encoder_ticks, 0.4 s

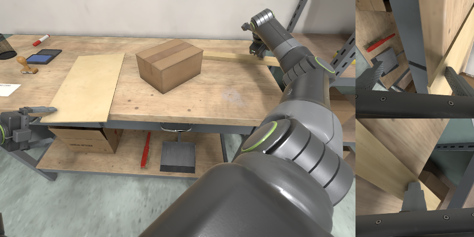R joints 21 80 56 39 -83 -28, 398 -854 937, -1 -60 -80, -3 -80 60, 0. L joints 47 7 72 54 -84 40, 685 41 867, 29 -75 -60, 21 -56 80, 110. Torso joints 601. Camera 112 -54 1311, 50 -44 -74, -66 -75 0
2283,2953,2689,2488,1099,1727,0,2580,2122,2863,2658,1093,2499,110,601

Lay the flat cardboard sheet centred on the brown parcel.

2121,3032,2849,2607,1046,1925,0,2583,2121,2855,2647,1086,2500,110,601
